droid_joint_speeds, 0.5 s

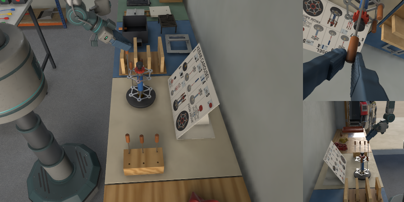R joints 11 41 136 -1 -44 1, 555 -103 370, 71 -13 -69, 20 98 2, 14. Torso joints 531. Base. Camera 281 -894 944, 29 59 -75, 90 -44 1

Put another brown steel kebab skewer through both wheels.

[0.00, 0.36, -0.11, 0.00, -0.26, -0.01, 0.99, 0.000, 0.000, 0.000, 0.000]
